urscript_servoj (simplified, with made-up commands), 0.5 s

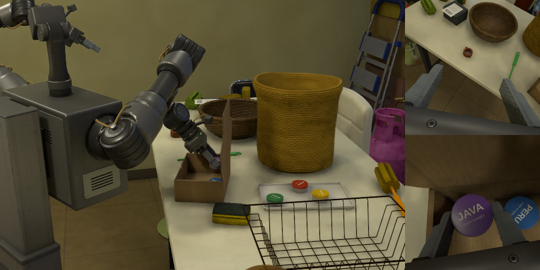R joints 120 -15 -134 103 -71 2 63, 549 -109 74, 45 -45 -77, -70 -71 0, 51. L joints 20 118 27 129 -60 18 -39, 424 402 420, 78 -17 -60, -21 -98 1, 78. Torso joints 720. Base. Camera -706 -1352 800, 65 68 -34, 72 -70 -2
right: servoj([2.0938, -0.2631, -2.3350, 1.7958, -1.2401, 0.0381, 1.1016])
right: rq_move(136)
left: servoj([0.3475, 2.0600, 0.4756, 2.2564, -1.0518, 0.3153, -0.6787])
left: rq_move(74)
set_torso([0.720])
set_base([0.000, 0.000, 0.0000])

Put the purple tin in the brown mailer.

right: servoj([1.9561, -0.2655, -2.3417, 1.7453, -1.2884, -0.0591, 1.1163])
right: rq_move(155)
left: servoj([0.3507, 2.0592, 0.4751, 2.2543, -1.0539, 0.3182, -0.6809])
set_torso([0.719])
set_base([0.000, 0.000, -0.0003])
